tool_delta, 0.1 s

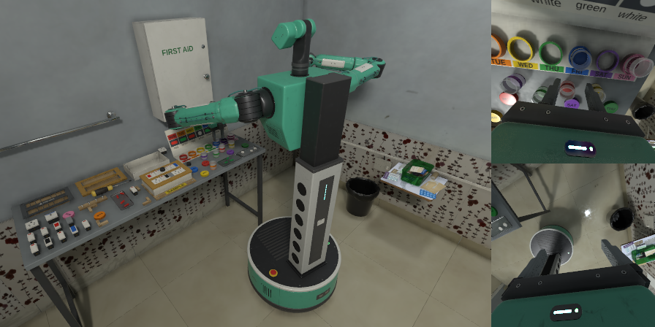R 367 530 1669, 0 100 0, 87 0 49, 110. L -203 769 1566, 1 100 1, 77 -1 63, 50. Base. Camera 1605, -2 53 85, 100 3 0

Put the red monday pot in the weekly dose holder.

R500500500500500500500 L463493505501499500500 B500500500
